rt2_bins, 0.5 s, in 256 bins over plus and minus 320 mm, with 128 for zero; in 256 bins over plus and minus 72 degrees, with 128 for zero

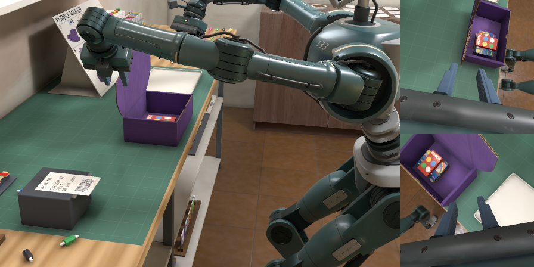R 542 -176 176, 28 43 -86, 81 -59 -2, 36. L 624 199 206, -1 -61 -79, -100 -1 2, 35. Base. Camera 235 1382 615, 13 -90 -41, -99 -16 3

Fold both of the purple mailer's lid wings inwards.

0 151 122 137 138 120 173 172 128 128 128 128 128 128 174 128 128 128
